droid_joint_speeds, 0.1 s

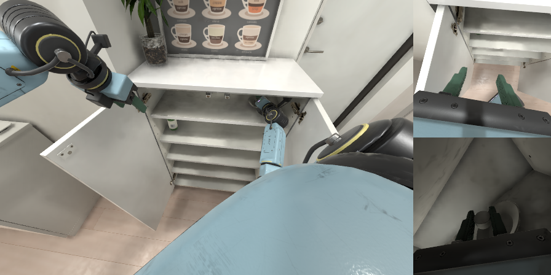R joints 10 9 54 98 -142 32 -2, 423 -669 988, 81 -58 -8, -51 -64 -58, 29. L joints 91 10 -76 92 -107 80 27, 487 -88 1139, 36 -35 -87, -79 -60 -9, 59. Torso joints 337. Camera 84 -49 1368, 54 -42 -73, -62 -79 0

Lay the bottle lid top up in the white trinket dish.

[0.06, 0.00, -0.01, -0.02, -0.21, 0.11, 0.00, 0.77, 0.00, 0.01, 0.00, 0.00, 0.00, 0.00, 0.00, 0.46, 0.000]
